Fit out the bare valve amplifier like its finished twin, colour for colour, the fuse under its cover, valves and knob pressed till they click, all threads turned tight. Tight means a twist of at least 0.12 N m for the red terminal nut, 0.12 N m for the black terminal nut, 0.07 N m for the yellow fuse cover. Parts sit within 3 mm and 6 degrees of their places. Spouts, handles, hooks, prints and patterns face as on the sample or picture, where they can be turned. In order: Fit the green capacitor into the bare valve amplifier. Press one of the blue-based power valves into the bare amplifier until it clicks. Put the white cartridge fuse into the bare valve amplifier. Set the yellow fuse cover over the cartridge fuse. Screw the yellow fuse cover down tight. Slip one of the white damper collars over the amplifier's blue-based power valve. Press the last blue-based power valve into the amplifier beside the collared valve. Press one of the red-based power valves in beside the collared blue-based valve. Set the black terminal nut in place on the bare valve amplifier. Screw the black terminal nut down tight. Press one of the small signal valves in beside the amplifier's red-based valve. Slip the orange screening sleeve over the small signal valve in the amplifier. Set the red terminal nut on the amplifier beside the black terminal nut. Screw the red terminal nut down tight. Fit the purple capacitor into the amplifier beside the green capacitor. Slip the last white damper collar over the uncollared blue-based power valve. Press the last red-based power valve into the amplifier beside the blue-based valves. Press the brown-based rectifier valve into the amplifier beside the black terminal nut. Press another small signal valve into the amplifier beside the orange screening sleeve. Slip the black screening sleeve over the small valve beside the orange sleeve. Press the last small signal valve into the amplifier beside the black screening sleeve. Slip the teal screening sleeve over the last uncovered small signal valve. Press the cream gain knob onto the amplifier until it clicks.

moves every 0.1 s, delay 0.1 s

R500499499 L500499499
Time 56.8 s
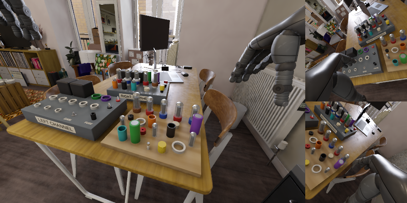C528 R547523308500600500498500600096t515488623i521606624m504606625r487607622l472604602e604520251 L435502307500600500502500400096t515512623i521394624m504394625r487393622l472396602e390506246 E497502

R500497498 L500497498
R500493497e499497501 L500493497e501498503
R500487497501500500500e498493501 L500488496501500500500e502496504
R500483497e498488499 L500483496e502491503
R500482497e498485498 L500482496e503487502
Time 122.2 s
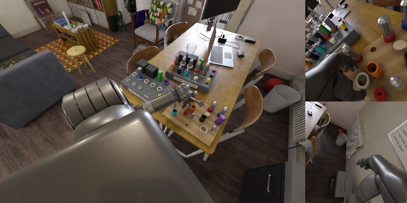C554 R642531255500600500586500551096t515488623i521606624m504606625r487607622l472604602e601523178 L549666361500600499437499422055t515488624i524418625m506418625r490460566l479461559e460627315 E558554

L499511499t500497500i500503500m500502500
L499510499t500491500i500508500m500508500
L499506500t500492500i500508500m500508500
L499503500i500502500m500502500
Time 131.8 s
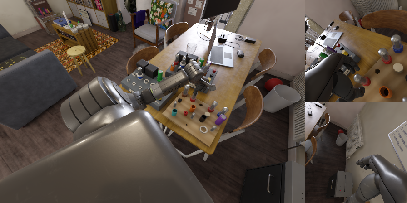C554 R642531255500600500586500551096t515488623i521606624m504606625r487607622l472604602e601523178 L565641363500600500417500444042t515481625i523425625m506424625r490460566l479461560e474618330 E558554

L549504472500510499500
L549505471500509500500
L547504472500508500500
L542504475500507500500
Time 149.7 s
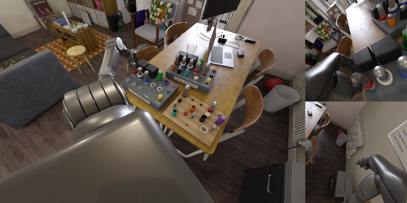C554 R642531254500600500586500551096t515488623i521606624m504606625r487607622l472604602e601523177 L462639428503600499451501413022t514472624i523435626m506435625r490457556l478458551e438608334 E558554

L500506498
L499509498t504467486i497519493m498516493
L499512498t504468488i497518494
L499514497t504470489i497517494m499515494
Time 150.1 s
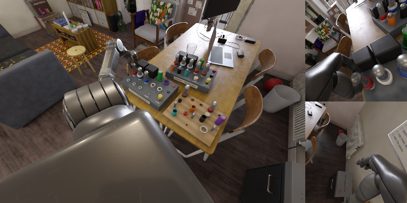C554 R642531255500600500586500551096t515488623i521606624m504606625r487607622l472604602e601523178 L462641429503600500451501413022t514472624i524436626m507435625r490457556l478458551e438608334 E558554

L499516496t504471489
L500517497t503471489m500514494
L499516497
Li498516495
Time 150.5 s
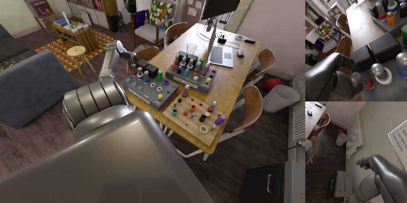C554 R642531255500600500586500551096t515488623i521606624m504606625r487607622l472604602e601523178 L461642429503600501451503413022t515473624i524436626m506435625r490457556l478458551e438609334 E558554

Lt504469489i498517494m499515494
Lt504468488i497518494m499516494
hold
L499511498t502483495i498509497m500508497
L500504499499500500500t501500500i501500500m501500500
L500500499500500500500t500501500i501499500m501499500
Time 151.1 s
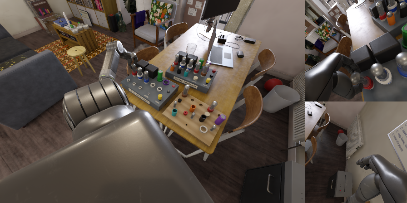C554 R642531255500600500586500551096t515488623i521606624m504606625r487607622l472604602e601523179 L461642429503600501451503413022t515472624i524435626m505435625r490457556l478458551e438609334 E558554

L500499499t500501500i500499500m500499500
Lt500501500i500498500m500498500
L500498498t500502500i500498500m500497500
L501492499t500508500i500491500m500492500r500501504l500501503
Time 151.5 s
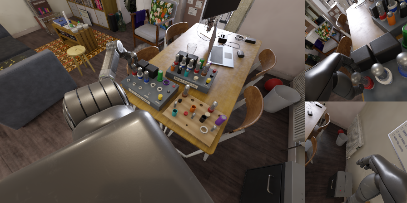C554 R642531255500600500586500551096t515488623i521606624m504606625r487607622l472604602e601523177 L462642428503600501451502413027t515475624i525433626m506433625r490457556l478458551e438609332 E558554

L501482499t500506500i499493500m500494500
L503469498t500502500i499497499m500498500r501503504l501502506
L509458493500498500500t500498500r500501505l500501503
L520461486500496500500i500502500r500501505l500500503
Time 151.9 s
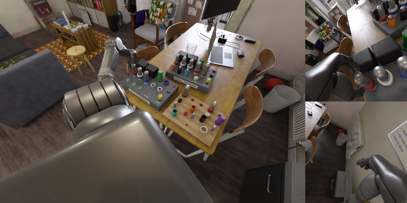C554 R642531254500600500586500551096t515488623i521606624m504606625r487607622l472604602e601523177 L462636428503600501451502413040t515481624i524426626m506426625r490459560l478460555e437608333 E558554

L534477476500494500500m501500500r500499503l500500502
L544496470499492500500r500500502
L548507468499492501500r500500502
L547514469499492501500l501500501e521523483
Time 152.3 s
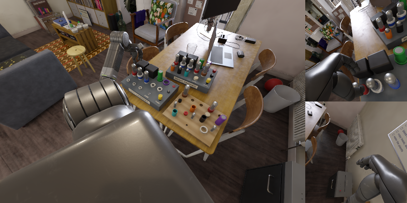C554 R642531254500600500586500551096t515488623i521606624m504606625r487607622l472604602e601523177 L474626419503600501458502409036t515479624i524428626m506427625r490459565l478460558e439611331 E558554

L545518469500492500500
L545520469500491500500
L546519469500491500500l500501501
L545519470499492500500
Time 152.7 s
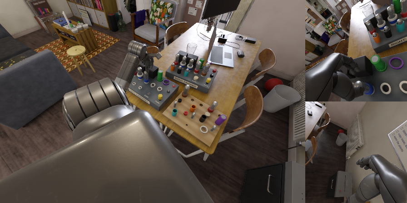C554 R642530255500600500586500551096t515488623i521606624m504606625r487607622l472604602e601523177 L492633407502600501469502405036t515479624i524428626m507427625r490460566l479460559e447619323 E558554

L546520469499492500500
L545519470500492500500
L546520469500492500500
L545520469499492501500
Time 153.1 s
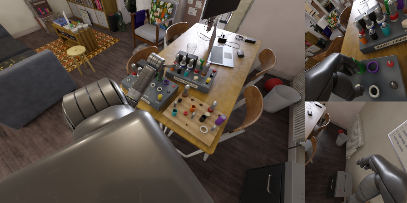C554 R642530255500600500586500551096t515488623i521606624m504606625r487607622l472604602e601523178 L510641394501600501481501402036t515479624i524428626m507427625r490460566l478461560e458626316 E558554

L545520469499492501500
L544521470500492500500e530506482
L542523471500492500500e521502490
L538525474499493500500e514500497
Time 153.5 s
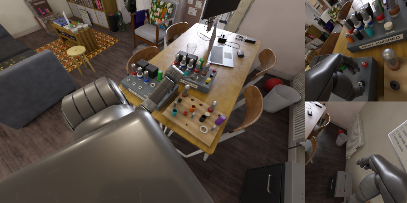C554 R642531255500600500586500551096t515488623i521606624m504606625r487607622l472604602e601523178 L528650382500600500492500400036t515479624i524428626m507427625r490460566l478461560e471629308 E558554

L529525479499495500500e508499501
L520524485500496500500e507500499
L511519492e502499500
L504512497e499499503
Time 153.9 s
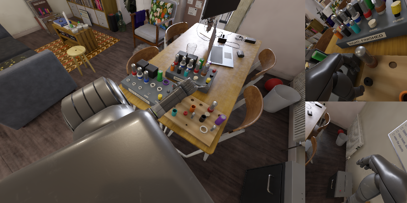C554 R642531255500600500586500551096t515488623i521606624m504606625r487607622l472604602e601523178 L541660373500600500500500400036t515479624i524428626m507427625r490460566l478461560e475629307 E558554

L500505499e497499503
hold
hold
hold
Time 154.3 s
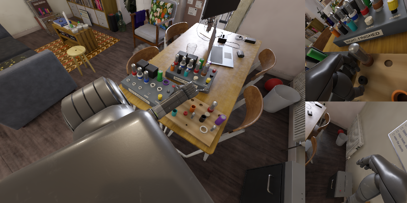C554 R642531255500600500586500551096t515488623i521606624m504606625r487607622l472604602e601523178 L542664372500600500501500400036t515479624i524428626m507427625r490460566l478461560e475629307 E558554

hold
hold
hold
L498499500
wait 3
L499504500
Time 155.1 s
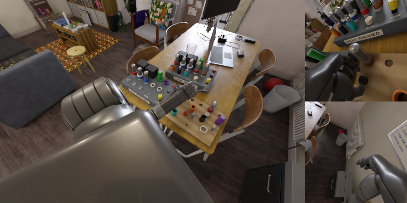C554 R642531255500600500586500551096t515488623i521606624m504606625r487607622l472604602e601523178 L542664372500600500501500400036t515479624i524428626m507427625r490460566l478461560e474629307 E558554

L499509500
L498513499
L498513499t500498500i500503500m500503500
L499510499t500492500i500509500m500508500
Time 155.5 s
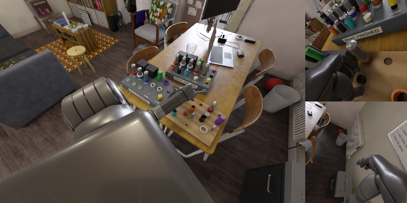C554 R642531255500600500586500551096t515488623i521606624m504606625r487607622l472604602e601523178 L541668372500600500501500400036t515479624i524428626m507427625r490460566l478461560e474630307 E558554

L499507499t500489500i500511500m500512500
Lt500490500i500506500m500505500
L499501500t500502500i500501500m500505500
Lt501494498i499504498m499503498r500500499l501500499
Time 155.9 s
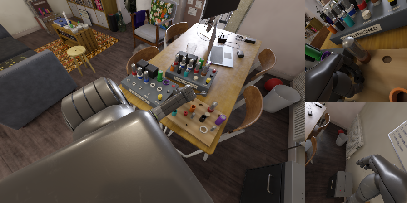C554 R642531255500600500586500551096t515488623i521606624m504606625r487607622l472604602e601523178 L542670372500600500501500400021t515471625i524436626m507436626r490460566l478461560e474630306 E558554

Lt502487496i498508497m499507497r500500497l501500497
Lt502479493i498510497m499507496
L499498500r500500497l501500497
L498490500t502481494i499510497m500507497r500500497l501499497
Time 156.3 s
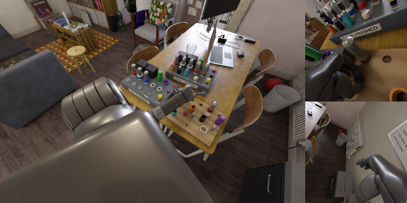C554 R642531255500600500586500551096t515488623i521606624m504606625r487607622l472604602e601523178 L541671372500600500501500400018t515471624i523437625m506438625r490460564l479461557e474630306 E558554

L495481502500502500500m500508497r500500497
L488471506500508500500i499511496r500500497l500500498
L481467510500514500500t501482494r500500497l500500498
L476469513500517500500
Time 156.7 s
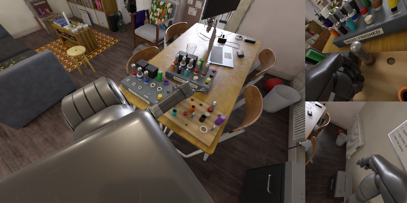C554 R642531255500600500586500551096t515488623i521606624m504606625r487607622l472604602e601523178 L538663374500600500494500400018t515470624i524437625m506437625r490460560l479461554e471629308 E558554

L474474513499518500500
L474478513499518500500i498510497r500499498l500499499e463488520
L475480513500518500500
L478485511500516500500
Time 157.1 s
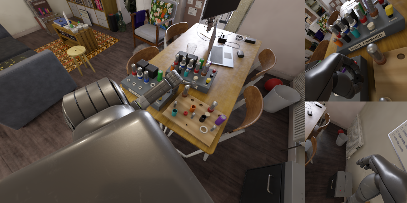C554 R642531255500600500586500551096t515488623i521606624m504606625r487607622l472604602e601523178 L529653379499600500469500405018t514470624i524437625m506437625r490460558l479460552e458626315 E558554

L481489510500514499500r499499499l500499499
L486495507500510499500
L491501504500507500500
L495504502i498511497r500498499
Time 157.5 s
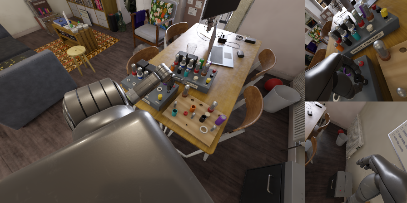C554 R642531255500600500586500551096t515488623i521606624m504606625r487607622l472604602e601523178 L522649383500600500453500412018t514470624i524437625m506437625r490459557l478459551e447621320 E558554

L498503501
hold
hold
hold
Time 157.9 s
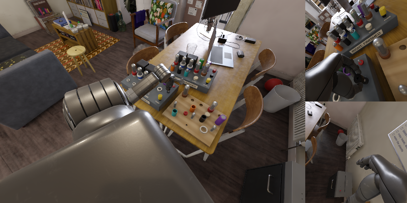C554 R642531255500600500586500551096t515488623i521606624m504606625r487607622l472604602e601523178 L521651384500600500451500413018t514470624i524437626m506437625r490457556l478459551e446621320 E558554

L500502499501500497500
L501504499502500495500
L500506499
L500506499
L500507499
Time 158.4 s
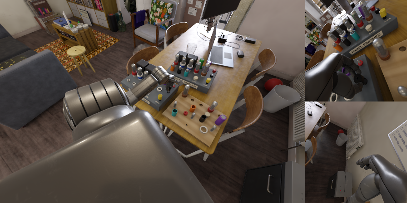C554 R642531255500600500586500551096t515488623i521606624m504606625r487607622l472604602e601523178 L522653384504600501451503413018t514470624i524437626m506437625r490457556l478459551e445622318 E558554

L500509499
L500507500499500502500
L500505500499504504500
L500502499499523504500
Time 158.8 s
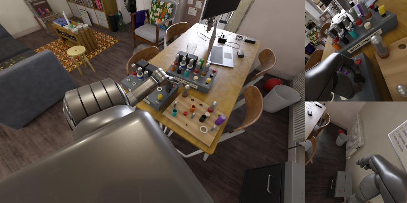C554 R642531255500600500586500551096t515488623i521606624m504606625r487607622l472604602e601523178 L522656384503600501451502413018t514470624i524437626m506437625r490457556l478459551e445622317 E558554

L500501499500544502500
L499501499500554501500
L498501499499554500500e483463537
L499500499499537499500
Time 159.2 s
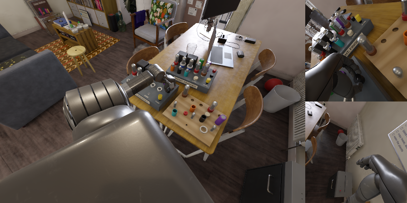C554 R642531255500600500586500551096t515488623i521606624m504606625r487607622l472604602e601523178 L522656384499600501416500446018t514470624i524438626m506437625r490457556l478459551e437612329 E558554

L499500499
L499500499500504500500
hold
Lt503482494i498511496
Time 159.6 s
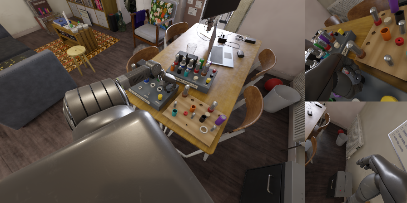C554 R642531255500600500586500551096t515488623i521606624m504606625r487607622l472604602e601523177 L522656384500600500403500476018t514470624i524438626m506437625r490457556l478459551e436606334 E558554

Lt502489497i499507498m500505499
Lt500498500i500501500m500501500
Lt500501500i500499500m500499500
Lt500501500i500499500m500499500
Lt500502500i500498500m500498500
Lt500502500i500498500m500498500
Lt500505500i499493500m500494500r500502502l500501501
Lt500504500r500501504l500501503
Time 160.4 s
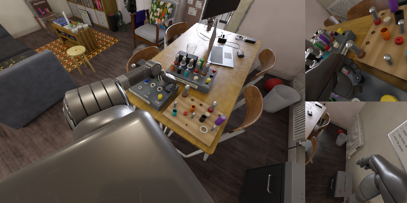C554 R642531255500600500586500551096t515488623i521606624m504606625r487607622l472604602e601523177 L522657384500600500403500476024t514473624i524434626m506434625r490457556l478459551e436606334 E558554

Lr500503504l501503504
Li500499499r500501506l501501505
L502498499r500500504
L506498500i500501500r500500504l500500503
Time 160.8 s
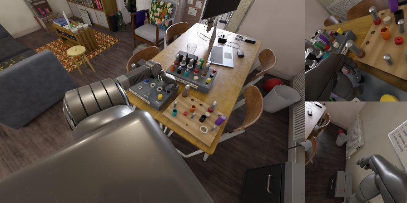C554 R642531255500600500586500551096t515488623i521606624m504606625r487607622l472604602e601523177 L522657384500600500403500476033t514477624i524428626m506429625r490460561l479461555e436606334 E558554

L509498504
L508498510r500500502l500500502
L508498514
L513498512t500496500r500500501
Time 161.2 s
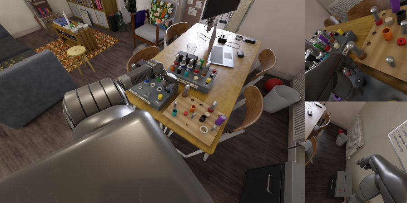C554 R642531255500600500586500551096t515488623i521606624m504606625r487607622l472604602e601523178 L524657386500600500403499476037t515481624i524429626m506429625r490460565l478461559e439607336 E558554

L518499505t501494500
L519499495
L515499486t504493500
L506499479t506495500
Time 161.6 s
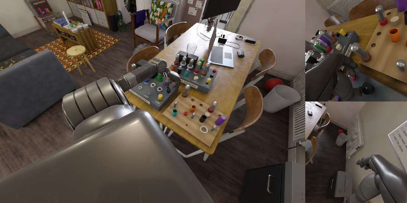C554 R642531255500600500586500551096t515488623i521606624m504606625r487607622l472604602e601523177 L530657388500600500403500476034t510478624i524429626m506429625r490460566l478461559e445607337 E558554

L494500478t507499501
L484500484t505503501
L480500494t502506501
L482500505t499507501
